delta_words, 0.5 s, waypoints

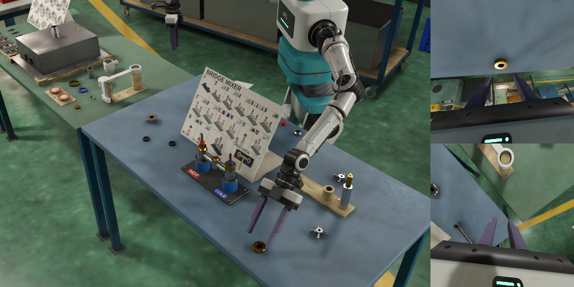R -193 969 2028, 0 100 0, 11 0 99, 32. L 137 1105 980, -44 72 -54, 78 0 -63, 64. Base. Camera 1168, 0 61 79, 100 0 0

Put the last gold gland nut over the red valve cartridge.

R right 0 L down 39 near 2 ccw 1 open 1 B500500500
